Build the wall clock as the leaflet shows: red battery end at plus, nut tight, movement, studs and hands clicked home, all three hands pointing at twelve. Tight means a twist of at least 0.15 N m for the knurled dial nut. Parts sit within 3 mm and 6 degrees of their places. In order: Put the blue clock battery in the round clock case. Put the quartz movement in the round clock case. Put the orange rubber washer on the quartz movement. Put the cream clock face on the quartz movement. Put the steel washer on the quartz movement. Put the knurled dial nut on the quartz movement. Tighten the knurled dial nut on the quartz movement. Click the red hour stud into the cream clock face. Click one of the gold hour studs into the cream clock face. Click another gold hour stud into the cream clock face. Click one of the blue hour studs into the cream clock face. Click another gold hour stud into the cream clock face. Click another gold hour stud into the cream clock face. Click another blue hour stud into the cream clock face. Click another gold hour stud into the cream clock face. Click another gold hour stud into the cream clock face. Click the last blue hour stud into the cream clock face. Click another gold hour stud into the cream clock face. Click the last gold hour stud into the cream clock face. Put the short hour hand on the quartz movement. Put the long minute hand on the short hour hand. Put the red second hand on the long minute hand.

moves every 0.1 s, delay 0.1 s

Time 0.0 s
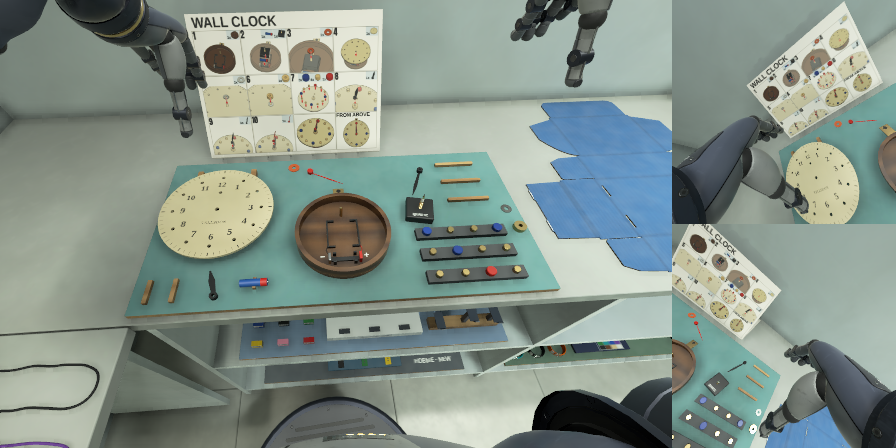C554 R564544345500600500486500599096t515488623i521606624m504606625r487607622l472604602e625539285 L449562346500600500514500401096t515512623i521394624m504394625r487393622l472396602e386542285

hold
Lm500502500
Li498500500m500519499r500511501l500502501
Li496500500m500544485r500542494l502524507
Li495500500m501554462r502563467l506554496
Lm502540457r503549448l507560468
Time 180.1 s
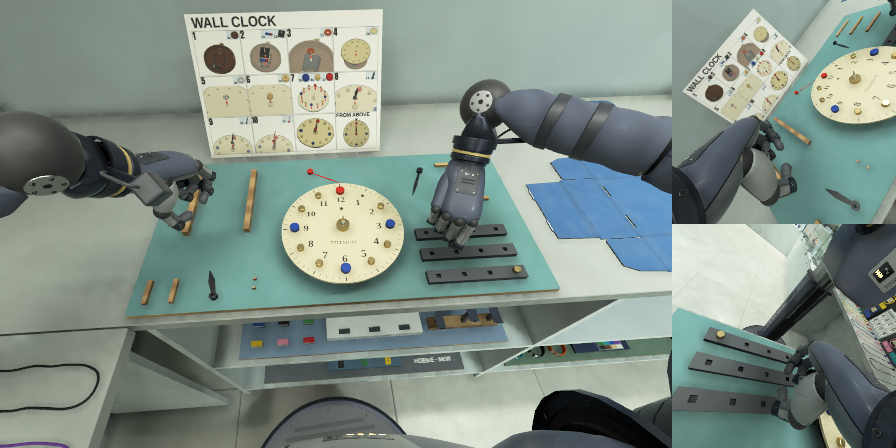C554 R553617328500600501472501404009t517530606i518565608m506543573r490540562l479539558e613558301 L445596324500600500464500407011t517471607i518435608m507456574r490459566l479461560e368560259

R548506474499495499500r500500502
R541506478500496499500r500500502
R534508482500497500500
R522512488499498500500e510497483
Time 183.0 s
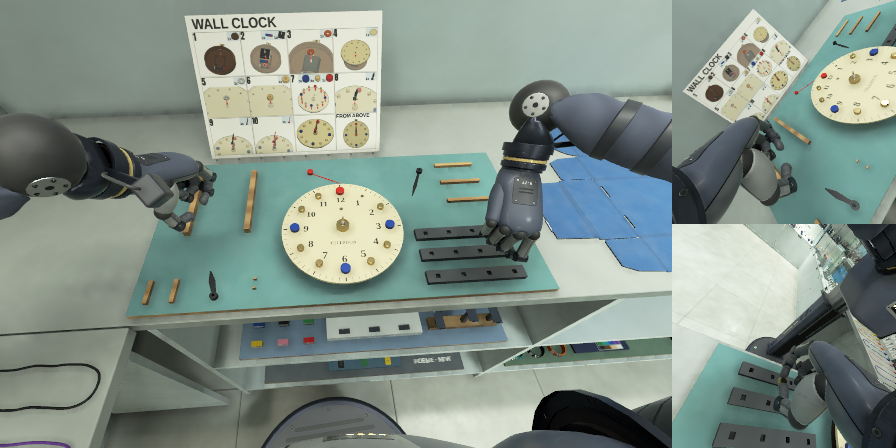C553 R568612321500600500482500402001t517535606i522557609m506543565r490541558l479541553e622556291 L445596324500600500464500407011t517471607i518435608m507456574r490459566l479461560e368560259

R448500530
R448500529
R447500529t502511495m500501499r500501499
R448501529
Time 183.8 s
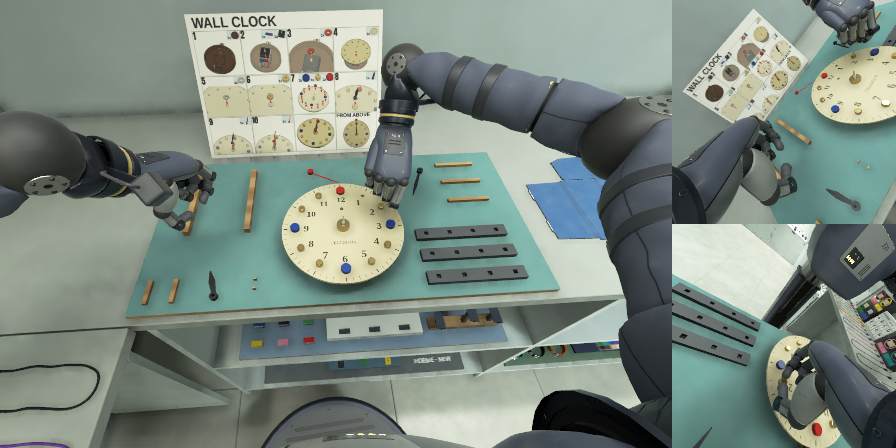C554 R524612346500600499482499402002t518534606i518557608m506545562r490542556l478542551e582557320 L445596324500600500464500407011t517471607i518435608m507456574r490459566l479461560e368560259

R477509514
R486513509
R494510504
R499505501
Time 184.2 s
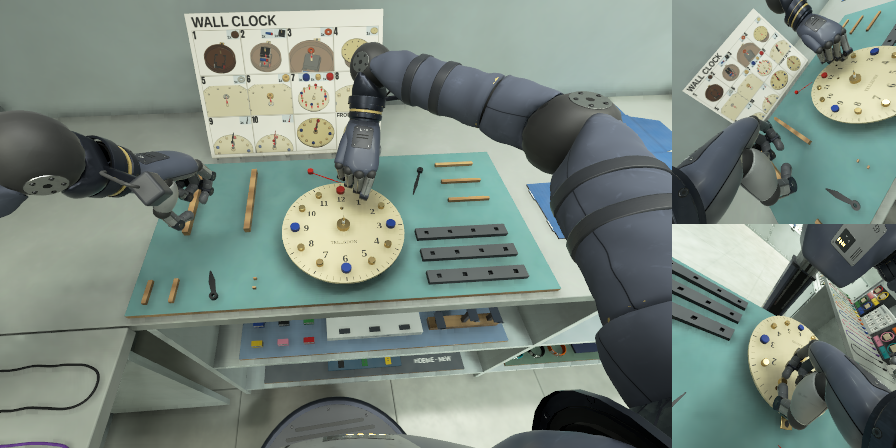C554 R514614352500600499482500402002t518534606i518557608m506545562r490542556l478542551e569559323 L445595324500600500464500407011t517471607i518435608m507456574r490459566l479461560e369560259

R500501500
hold
R500500500
hold
hold
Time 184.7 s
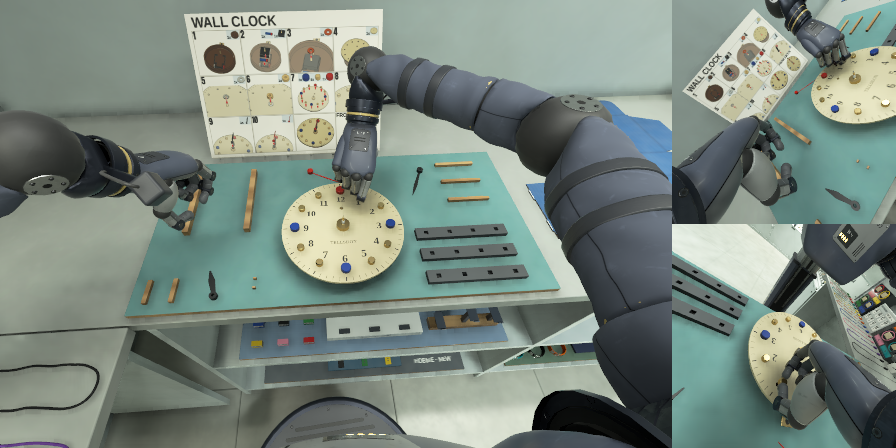C554 R513616353500600500482500402002t518534606i518557608m506545562r490542556l478542551e568559323 L445595324500600500464500407011t517471607i518435608m507456574r490459566l479461560e368560259

hold
R500501500
R499502501
R499504501
R500506500
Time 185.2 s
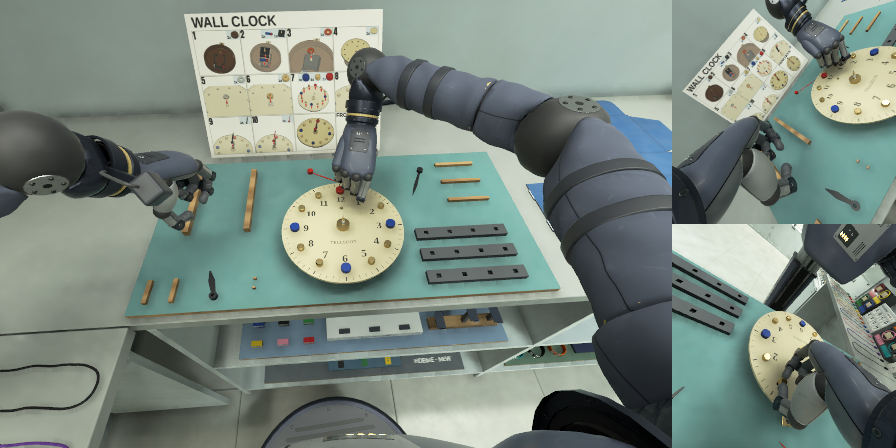C554 R513617353500600500482500402002t518534606i518557608m506545562r490542556l478542551e567560323 L445595324500600500464500407011t517471607i518435608m507456574r490459566l479461560e368560259

hold
hold
hold
R500506500t502516491i503484489m500500501
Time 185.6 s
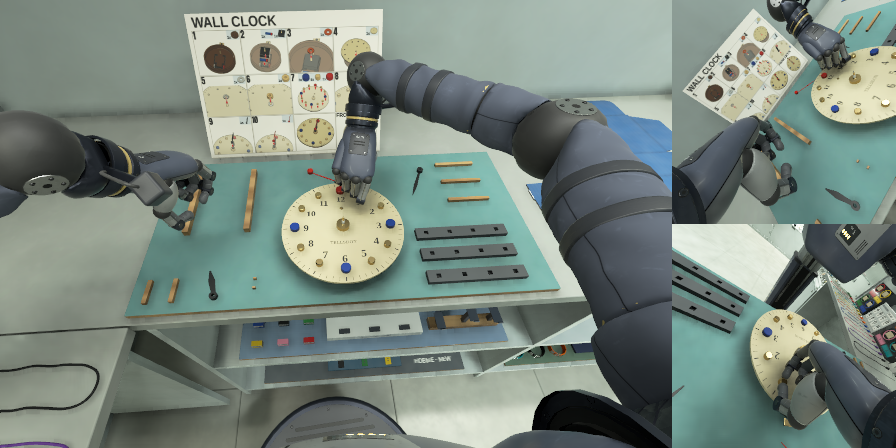C554 R513618353500600500482500402002t518534606i518557608m506545562r490542556l478542551e567561323 L445595324500600500464500407011t517471607i518435608m507456574r490459566l479461560e368560259

R500512500t502519489i504482487r500501500
R500512500
Rt502519489
Rm500500499
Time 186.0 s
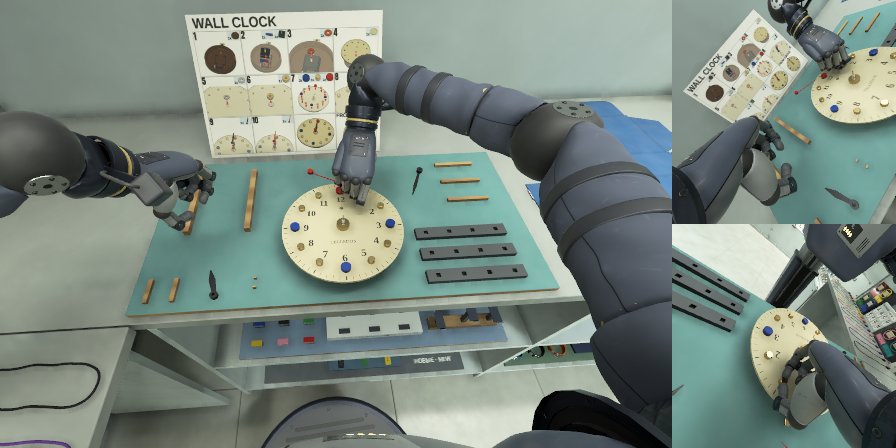C553 R513619354500600501482501402002t518534605i519557608m506545563r490543556l478542551e567561324 L445595324500600500464500407011t517471607i518435608m507456574r490459566l479461560e368560260

hold
R501509500t502515493i503485492 L500502501500498500500t499504500i499496500
R501504500t501505498i501494498m500500501 L501510500500488500500
R500499500t500499500i500501500m500500501 L501519498500478500500t500503500
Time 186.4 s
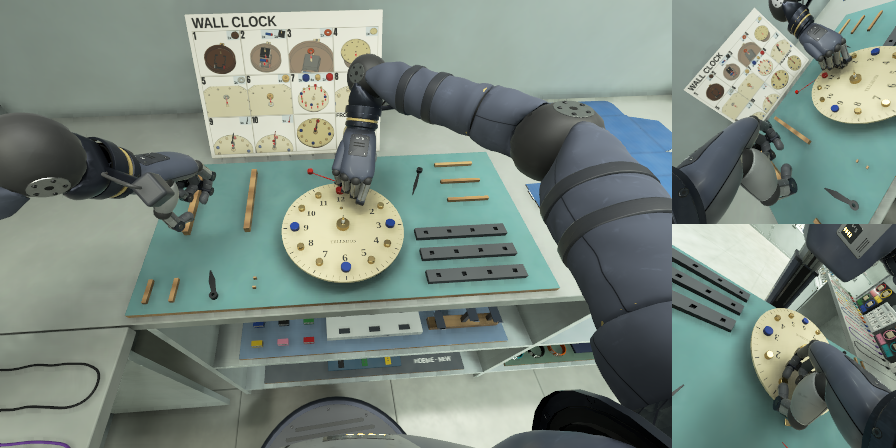C553 R513619353500600501482500402002t518534605i518557608m506545562r490543556l478542551e567561324 L445596324500600500468500405014t517473607i517433608m507456574r490459566l479461560e368560260

R500498500t500498500i500502500 L502523493500472500500
R501497500500501500500t500496501i500504500 L502522489500471500500
R505489498500508500500t500495501i500504500 L502519485500471500500
R510481496500516500500t500498500i499505500m500499502r500499501l500499501e526490496 L501518483500471501500
